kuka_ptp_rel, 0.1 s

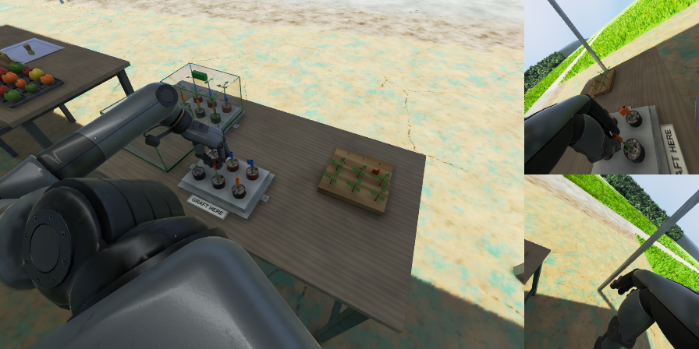R joints 59 93 -17 118 91 -93 44, 514 -304 1319, 0 0 -100, 100 0 0, 96, tips 17 -13 122, 29 106 123, 6 107 125, -18 107 121. L joints -51 49 47 122 101 -72 -53, 280 504 946, 3 -5 -100, -80 59 -5, 3, tips 16 -36 124, 24 -55 125, 6 -54 124, -13 -42 58. Torso joints 695. Base. Head 52 50. Camera 98 60 1446, 40 50 -77, 78 -62 0

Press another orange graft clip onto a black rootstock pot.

R: PTP_REL {A1 0.05, A2 -0.05, A3 -0.04, A4 -0.01, A5 -0.04, A6 -0.04, A7 0.01}
L: GRIP(0.0)
